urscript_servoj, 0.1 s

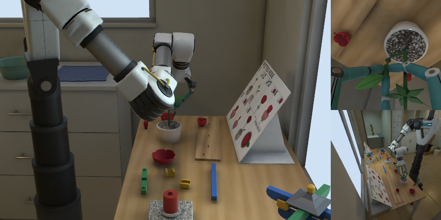R joints 36 25 -60 111 50 -82 -96, 486 62 132, 7 40 -91, -96 28 5, 9, tips 0 -10 199, 10 6 199, -10 5 200. Torso joints 477. Base. Camera -98 -1296 699, 35 86 -37, 93 -37 -1
servoj([0.6211, 0.4309, -1.0406, 1.9456, 0.8724, -1.4386, -1.6842])
rq_move(242)
set_thumb([0.000, -0.010, 0.199])
set_index([0.010, 0.006, 0.199])
set_middle([-0.010, 0.005, 0.200])
set_torso([0.477])
set_base([0.000, 0.000, 0.0000])

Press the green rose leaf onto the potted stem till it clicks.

servoj([0.6197, 0.4331, -1.0401, 1.9451, 0.8738, -1.4366, -1.6870])
rq_move(255)
set_thumb([0.000, -0.006, 0.198])
set_index([0.003, 0.002, 0.197])
set_middle([-0.003, 0.001, 0.197])
set_base([0.000, 0.000, -0.0001])
